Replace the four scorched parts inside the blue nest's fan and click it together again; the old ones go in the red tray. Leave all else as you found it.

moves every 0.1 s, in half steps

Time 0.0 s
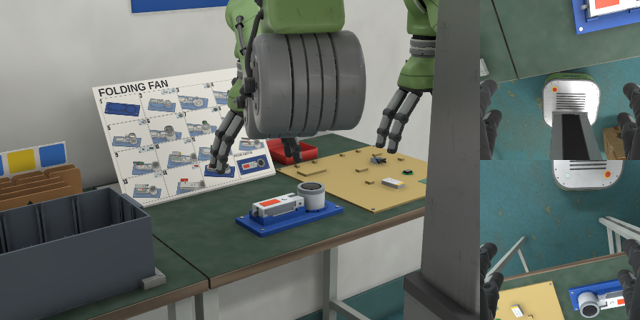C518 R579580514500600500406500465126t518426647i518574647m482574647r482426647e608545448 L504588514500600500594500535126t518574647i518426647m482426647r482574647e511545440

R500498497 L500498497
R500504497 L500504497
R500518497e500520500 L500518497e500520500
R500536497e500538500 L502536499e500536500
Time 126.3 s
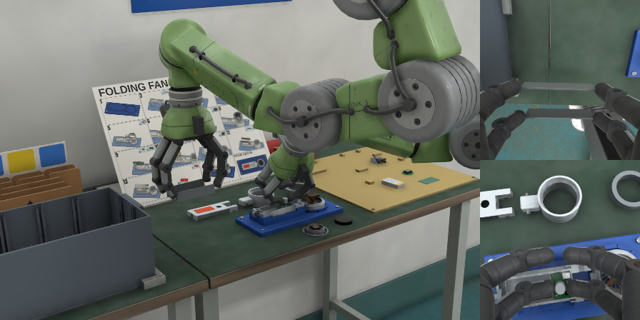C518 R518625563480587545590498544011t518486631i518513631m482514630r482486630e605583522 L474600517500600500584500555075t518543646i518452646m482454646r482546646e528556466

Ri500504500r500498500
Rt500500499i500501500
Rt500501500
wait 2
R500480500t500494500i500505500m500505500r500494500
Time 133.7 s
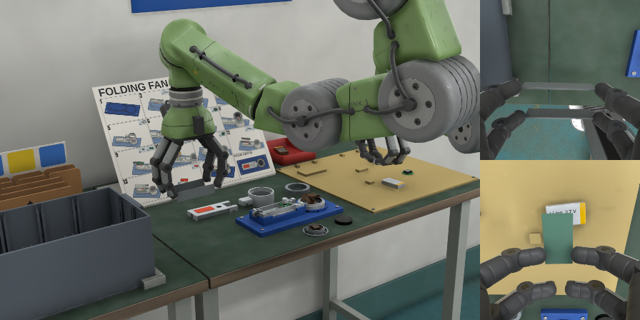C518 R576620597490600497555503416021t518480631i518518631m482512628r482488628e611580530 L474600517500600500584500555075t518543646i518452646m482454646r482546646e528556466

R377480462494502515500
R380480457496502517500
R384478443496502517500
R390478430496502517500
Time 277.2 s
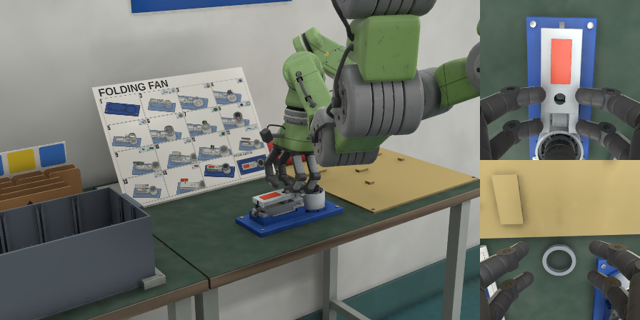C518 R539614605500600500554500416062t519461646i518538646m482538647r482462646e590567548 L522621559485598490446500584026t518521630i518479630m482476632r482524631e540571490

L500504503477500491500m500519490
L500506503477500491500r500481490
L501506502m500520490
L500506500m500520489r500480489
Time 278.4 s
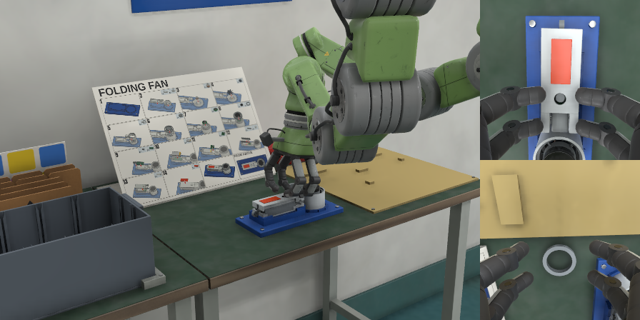C518 R539614605500600500554500416062t519461646i518539646m482539647r482461646e590567548 L522624559484598488446501584026t518521630i518479630m482476632r482524631e540571491

L499502496508500504500m500525486r500476486
L499502498
L499504498m500525485
L500504500m500526485r500475485
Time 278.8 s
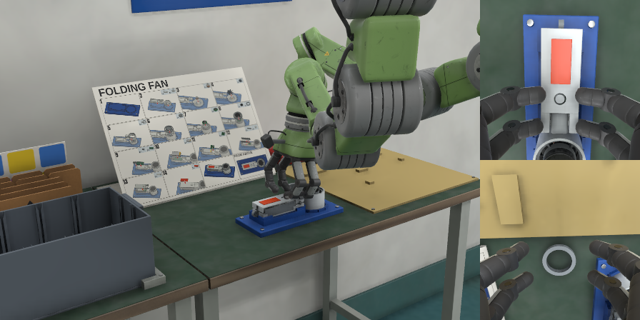C518 R539614605500600500554500416062t519461646i518539646m482539647r482461646e590567548 L521625559483598490446500584026t518521630i518479630m482476631r482524631e541573489

L500502497500498500500m500526484
L500502497m500527484r500474484
L500502497502500499500
Lm500528483r500473484
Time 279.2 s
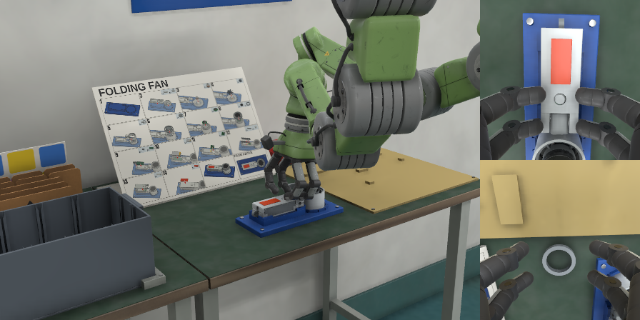C518 R539614605500600500554500416062t519461646i518539646m482539647r482461646e590567548 L522625559484598490446500584026t518521630i518479630m482476631r482524631e541573489

Lr500473483
hold
Lm500529482r500472482
Lt500499500i500501500m500521489r500480489
Lt500498499i500505498m500512494r500488494
L500502497503500497500t500492496i500513494m500517492r500483492
L500502497505500493500t500488493i500520489m500524487r500476487
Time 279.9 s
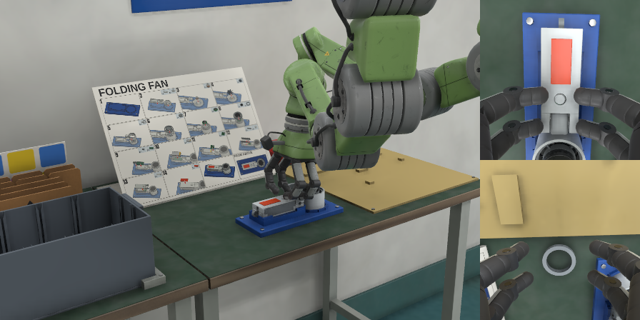C518 R539614605500600500554500416062t519461646i518539646m482539647r482461646e590567548 L522625559485598491446499584019t518518629i518484628m482476631r482524631e540573489

L500504497505500491500t500489494i500517490m500525486r500475486
L497506497508500488500t500507504i500489505m500504499r500495499
L497508497510500484500t500510506m500505499
L499512496508500485500m500506499r500494499
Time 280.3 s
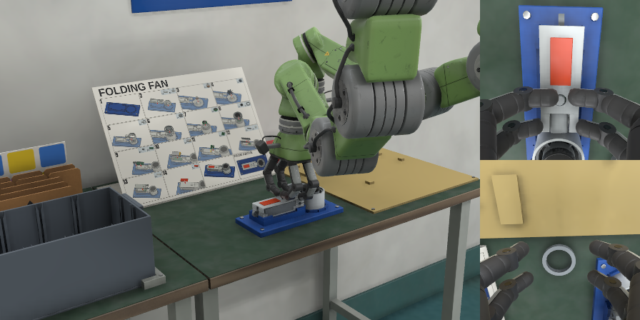C518 R539614605500600500554500416062t519461646i518539646m482539647r482461646e590567548 L522626559493600496446500584015t519517629i518486628m482475631r482524631e539575487

L499518496505500491500i500493503m500507499
L499522496r500493498
L499526496t500502501m500509498r500492498
L499530496t500502502
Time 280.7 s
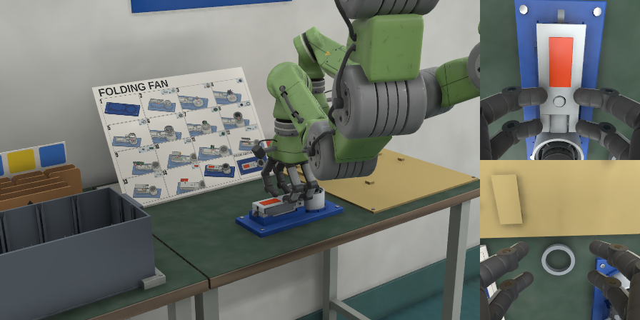C518 R540614604500600500554500416062t519461646i518539646m482539647r482461646e589567548 L522626560498600499446499584023t518519629i518481629m482475631r482524631e538576486

L501534494t500499501i500502501m500508498r500492498
L501536494t500498500i500504500m500508498r500493497
hold
Lm500508499
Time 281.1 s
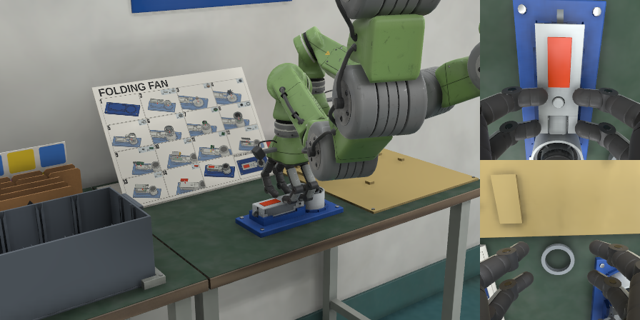C518 R540614604500600500554500416062t519461646i518539646m482539647r482461646e589567548 L521627560498600500446499584021t518518628i518482627m482474629r482523629e538576486

Lr500494499
hold
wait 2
L501514494t500501502i500501502m500507500r500496500
L500500497t500506503i500495503m500502501r500501501
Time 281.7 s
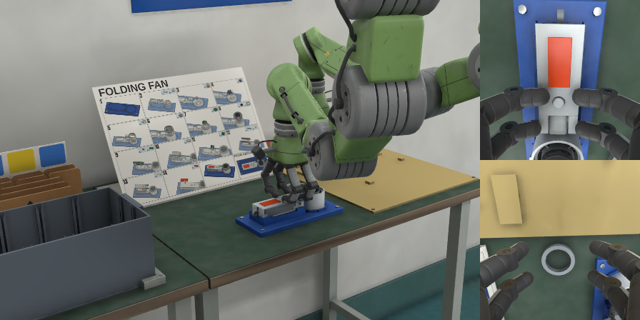C518 R540614605500600500554500416062t519461646i518539646m482539647r482461646e589568548 L521627560498600499446500584019t518518628i518483628m482474629r482524630e538576486

L499498498t500511504i500488503m500496502r500506501
Lt500513504i500486502m500495501r500508501
Lt500512503i500487502m500495501
L502500496t500505500i500489502m500496501
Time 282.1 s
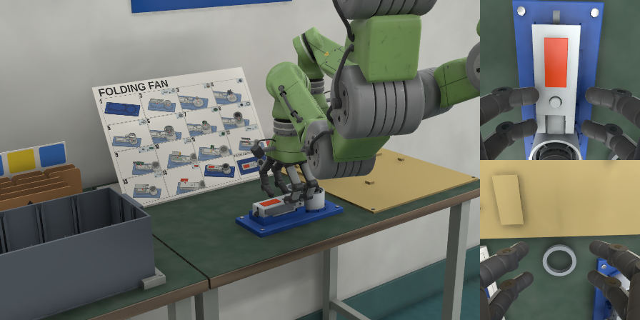C518 R539614605500600500554500416062t519461646i518539646m482539647r482461646e590568548 L521627560498600498446500584044t518532632i518472629m482469631r482530630e538575486

Li500490502
Lt500499499i500494502m500499500
R497500497 L502496499t500501502i500497504m500497504r500504504
R491512492 L502480499t500505507i500497508m500494508r500507508
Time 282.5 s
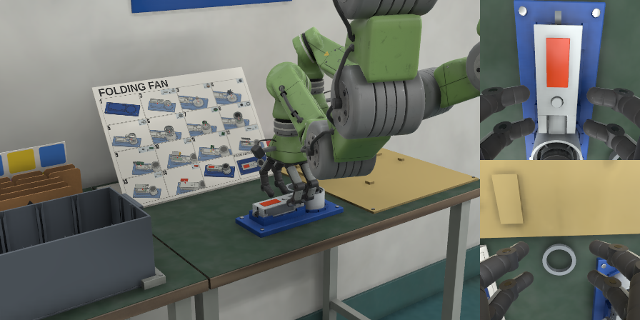C518 R539614605500600500554500416062t519461646i518539646m482539647r482461646e589567548 L521627560498600498446500584052t519532631i518464632m482467632r482532631e538575486

R480526485 L499462496m500495507
R468542477 L482448481
R460552471 L459440464
R465546474 L440442446i500501500
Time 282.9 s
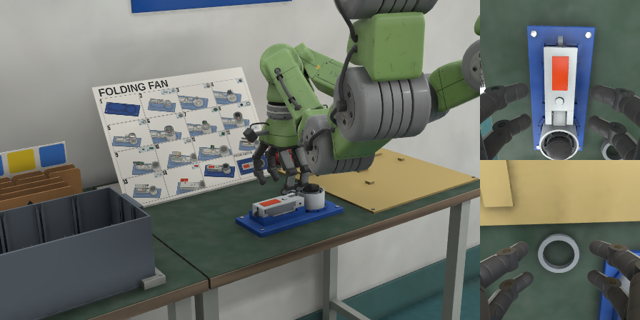C518 R532624600501600500554499416062t519461646i518539646m482539647r482461646e587570547 L516615555498600499446500584060t519537638i518461639m482462639r482538638e537573484

R475532479 L426448434
R487516487 L421452430t500501500
L421454430
L426456434
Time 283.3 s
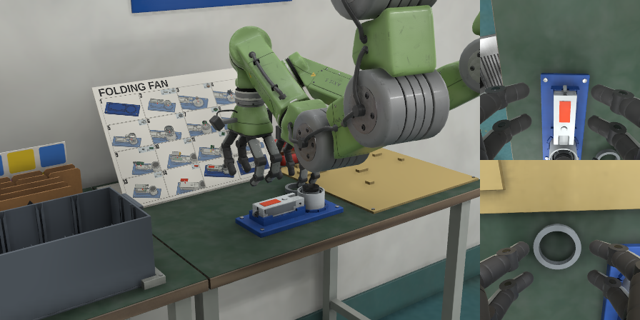C518 R530627598500600500554500416062t519461646i518539646m482539647r482461646e586572546 L500605541498600499446499584060t519538638i518462639m482462639r482538638e533568477

L434462440
L449470454
L466480469
Re498502501 L484490484e499464490
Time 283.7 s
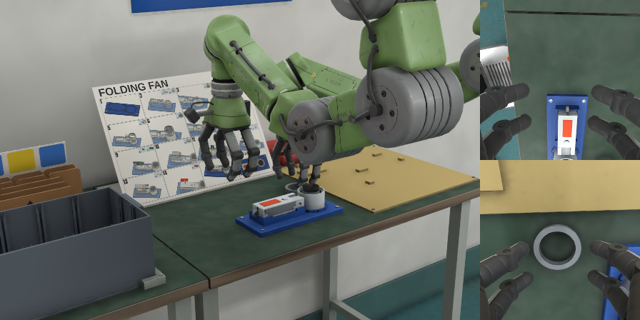C518 R530627598500600500554500416062t519461646i518539646m482539647r482461646e586572546 L490600533498600499446500584060t519538638i518462639m482462639r482538638e531563473

L495498494
hold
L502500499
hold
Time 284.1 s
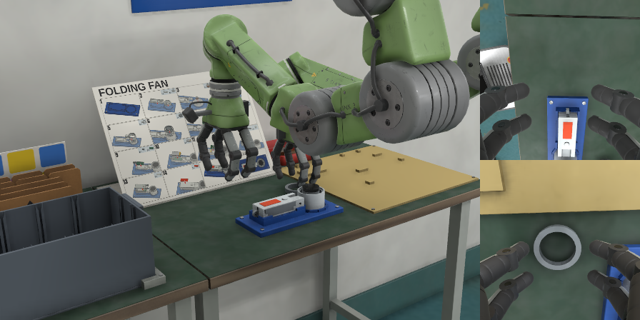C518 R530627599500600500554500416062t519461646i518539646m482539647r482461646e586572546 L490600533498600498446500584060t519538638i518462639m482462639r482538638e531560472

hold
hold
L503498500
hold
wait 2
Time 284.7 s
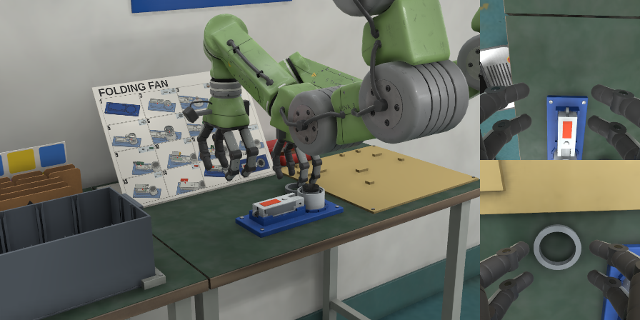C518 R530627599500600500554500416062t519461646i518539646m482539647r482461646e586572546 L490600533498600498446500584060t519538638i518462639m482462639r482538638e531560472

R504510505
R506522508
R506528508
R503526503
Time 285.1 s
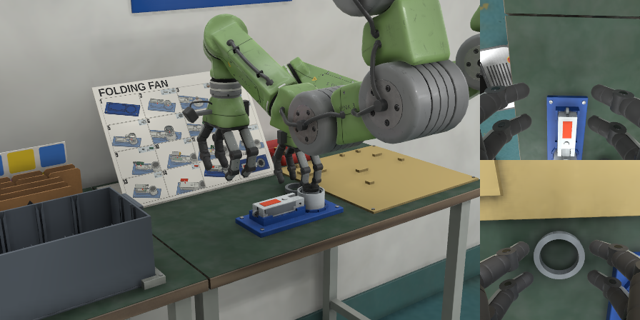C518 R530631600500600500554500416062t519461646i518539646m482539647r482461646e586573547 L490600533498600498446500584060t519538638i518462639m482462639r482538638e531560472

R503516500
hold
hold
hold
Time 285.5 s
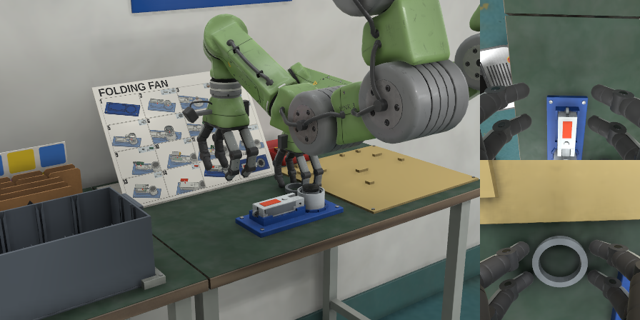C518 R531633600500600500554500416062t519461646i518539646m482539647r482461646e587574547 L490600533498600498446500584060t519538638i518462639m482462639r482538638e531560472

Rt500503501i500497501m500497500r500503501
Rt500505501i500495501m500495500r500505501
Rt500505500r500505500
Rt500505500i500495500m500495500r500505500
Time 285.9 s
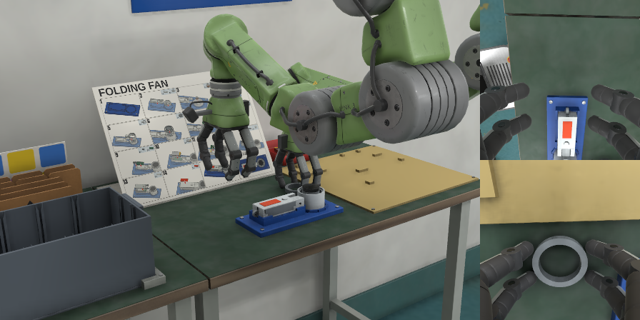C518 R531633600500600500554500416053t519465647i518534647m482535647r482466647e587574547 L490600533498600498446500584060t519538638i518462639m482462639r482538638e531560472

Rt500506500i500495500m500495500r500505500
Rt500505500i500494500m500495500r500505500
Rt500506500i500494500m500495500r500505500
Rt500502499i500498499m500498499r500502499
Rt500508498i500489497m500489497r500511497
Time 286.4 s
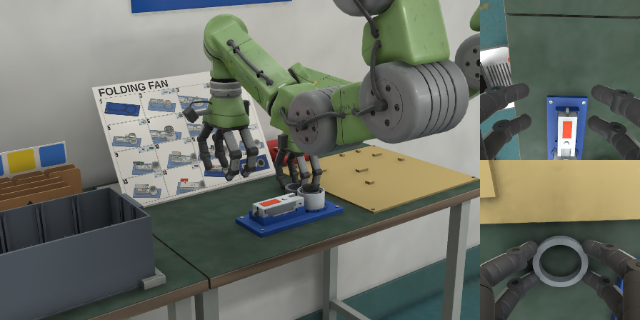C518 R531633600500600500554500416045t519470647i518531647m482531647r482469647e587574547 L490600533498600498446500584060t519538638i518462639m482462639r482538638e531560472

Rt500514496i500480494m500480495r500519495
Rt500518495i500475492m500475493r500524493
hold
Ri500477493m500477493
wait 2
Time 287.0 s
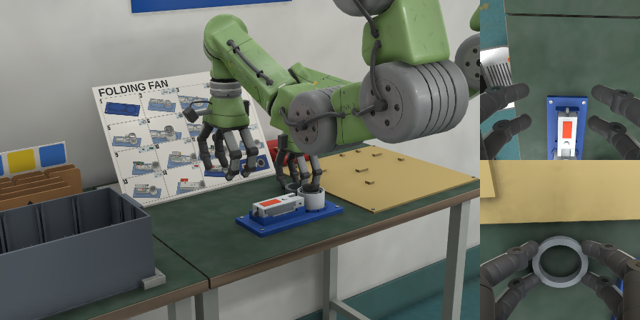C518 R531633600500600500554500416042t519471647i518529646m482529646r482471646e587574547 L490600533498600498446500584060t519538638i518462639m482462639r482538638e531560472

R500482497
R500460497
R500434497
R502420490
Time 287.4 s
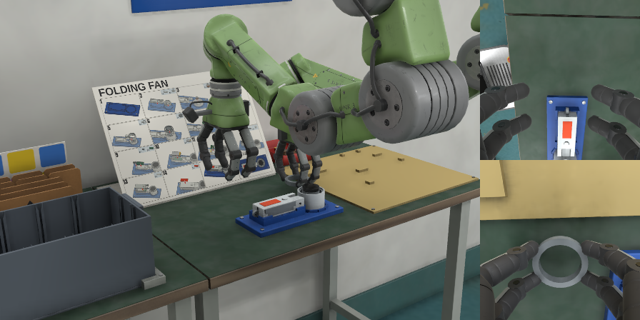C518 R531626600500600500554500416042t519471647i518529646m482529646r482471646e586572547 L490600533498600498446500584060t519538638i518462639m482462639r482538638e531560472

R507430458
R511454420
R517476395
R517488389
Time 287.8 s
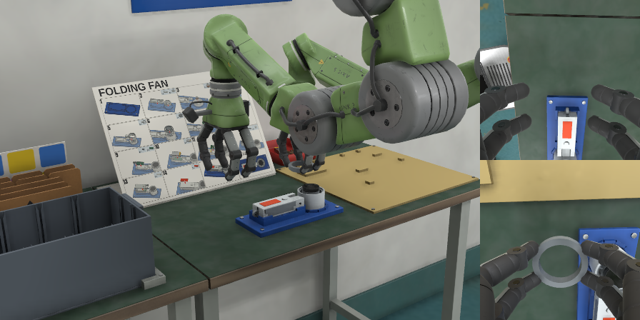C518 R532615586499600501554501416042t519471647i518529646m482529646r482471646e591572539 L490600533498600498446500584060t519538638i518462639m482462639r482538638e531560472

R518504397
R515520412 L502500499
R509532445497500500500
R504534476
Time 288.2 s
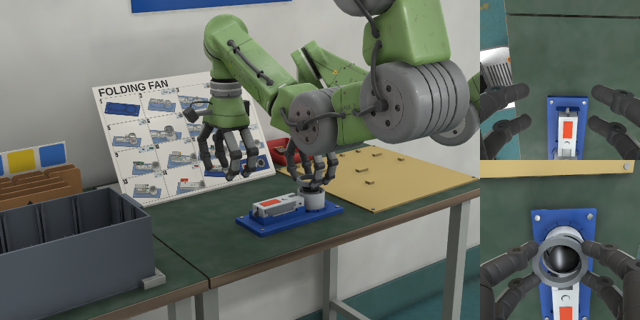C518 R535617570500600501554501416042t519471647i518529646m482529646r482471646e599575530 L490600533498600498446500584060t519538638i518462639m482462639r482538638e531560472

R502522493
R502508499
hold
hold
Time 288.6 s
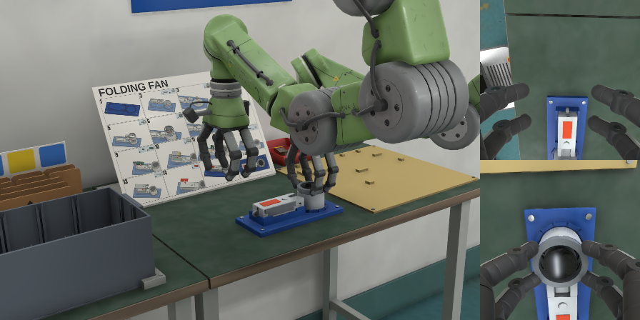C518 R535621568500600500554500416042t519471647i518529646m482529646r482471646e599576529 L490600533498600498446500584060t519538638i518462639m482462639r482538638e531560472

hold
R502500499
hold
R504502499
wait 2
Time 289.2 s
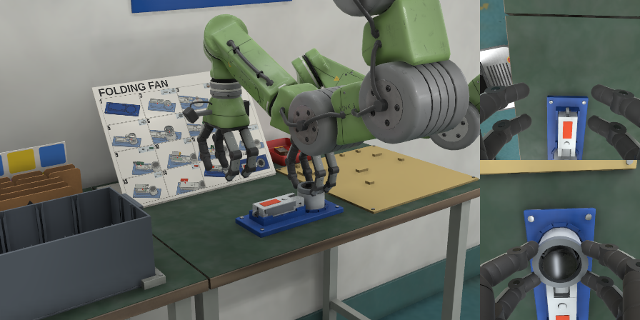C518 R535621568500600500554500416042t519471646i518529646m482529646r482471646e600577529 L490600533498600498446500584060t519538638i518462639m482462639r482538638e531560472

hold
R502508499t499525491i501466487m501465487r501534487
R502514499t499531486i501458480m501457480r501542480
R502518499t499531486i501457479m501456479r501542480
R502524499i501456479m501456479r501541480
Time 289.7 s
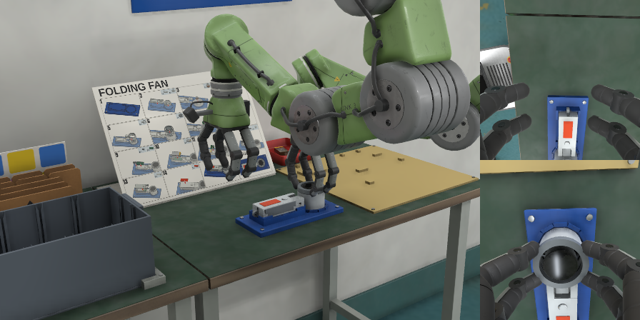C518 R535622569499600500554501416040t519473646i518529646m482529646r482473645e599577529 L490600533498600499446500584060t519538638i518462639m482462639r482538638e531560472

Rt499530487r500541480
hold
hold
R503510500t500516495i500476493m500476493r500523493
R502500499t500499500i500499500m500499500r500500501
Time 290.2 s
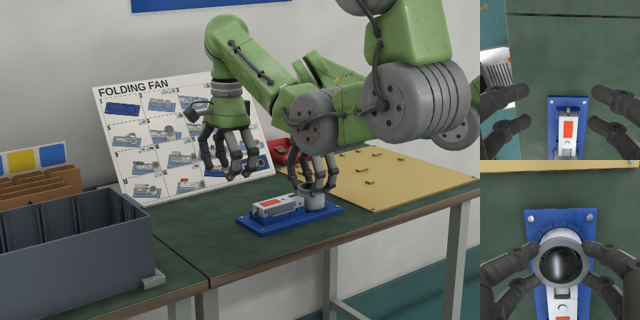C518 R535622568499600500554500416040t519473645i518529646m482530646r482473645e599577529 L490600533498600499446500584060t519538638i518462639m482462639r482538638e531560472

R502500499i500501500m500501500r500499500
R502500499t500499500i500501500m500501500r500499500
Rt500499500i500501500m500501500r500499500
Rt500498500i500501500m500501500r500498500
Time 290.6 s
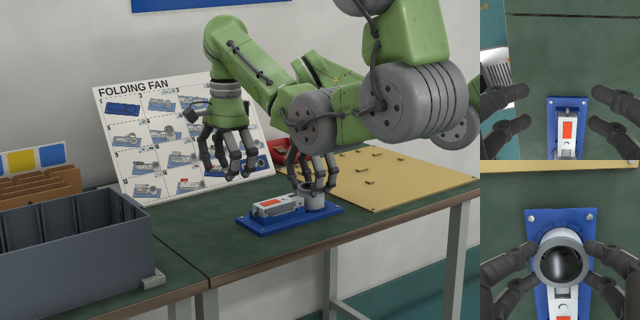C518 R535622569500600500554500416045t519471646i518532646m482532646r482471646e599577529 L490600533498600498446500584060t519538638i518462639m482462639r482538638e531560472

Rt499490500i500508500m500508500r500490500
Rt499487500i500511500m500511500r500487500
Rt499491500i500508500m500507500r500490500
Rt500497501i500503500r500496500
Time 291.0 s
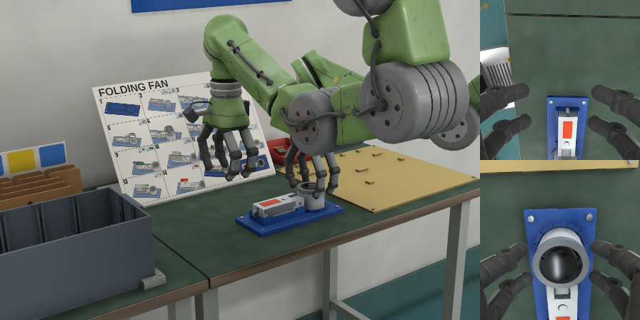C518 R535622568500600500554500416066t519459646i518541646m482541646r482459646e599577529 L490600533498600498446500584060t519538638i518462639m482462639r482538638e531560472

R502498499t500499501i500501500m500501500r500498500
R502486499t500494501i500506501m500507501r500494501
R503468500t500493500r500493500
R516450507i500505500m500505500r500495500
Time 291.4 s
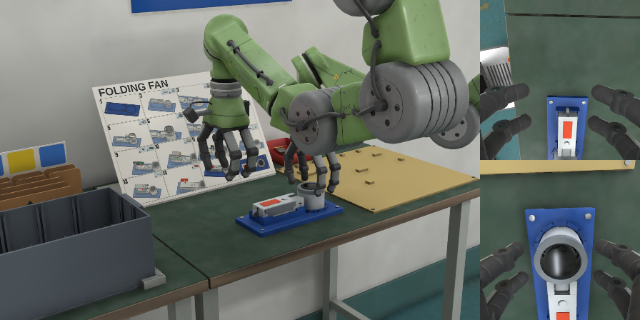C518 R535619569500600500554500416075t519454647i518545647m482546647r482454647e599576529 L490600533498600498446500584060t519538638i518462639m482462639r482538638e531560472

R538440518
R561440530
R579446538i500501500
R583454540
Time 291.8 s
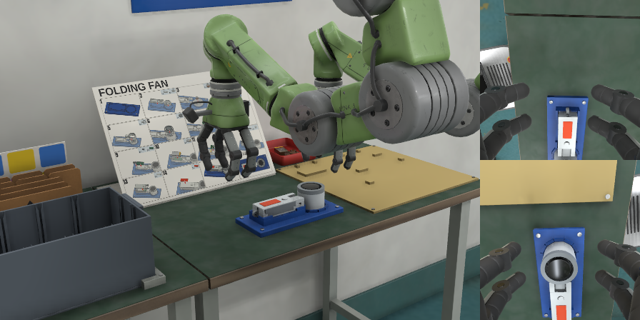C518 R546607574499600500554500416079t519452646i518547647m482548646r482453646e604570529 L490600533498600498446500584060t519538638i518462639m482462639r482538638e531560472

R578460537
R560470528
R542478519
R522488510
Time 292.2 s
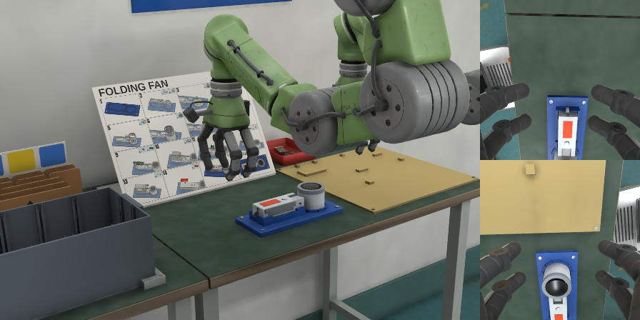C518 R559600581499600500554500416080t519452646i518548647m482548646r482453646e608564527 L490600533498600498446500584060t519538638i518462639m482462639r482538638e531560472

hold
R503498500
hold
hold
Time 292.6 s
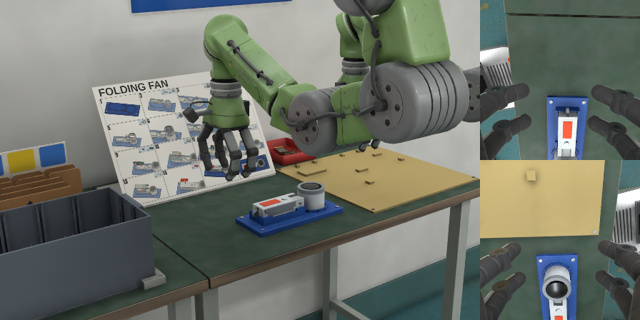C518 R560600581500600500554500416080t519452646i518548647m482548646r482453646e608563527 L490600533498600498446500584060t519538638i518462639m482462639r482538638e531560472

hold
R500500497
hold
hold
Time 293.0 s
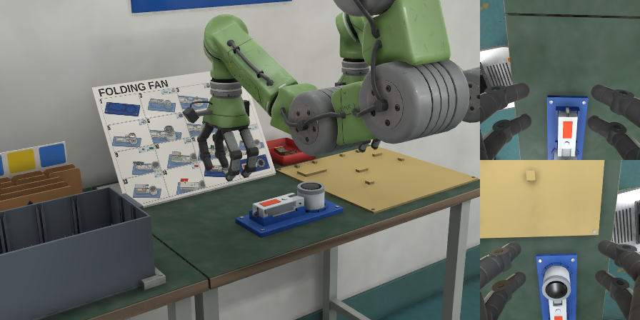C518 R560600581500600500554500416080t519452646i518548647m482548646r482453646e608563527 L490600533498600498446500584060t519538638i518462639m482462639r482538638e531560472

hold
hold
hold
hold
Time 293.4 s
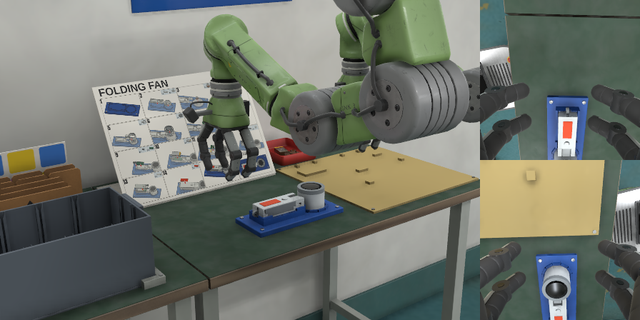C518 R560600581500600500554500416080t519452646i518548647m482548646r482453646e608563527 L490600533498600498446500584060t519538638i518462639m482462639r482538638e531560472

done
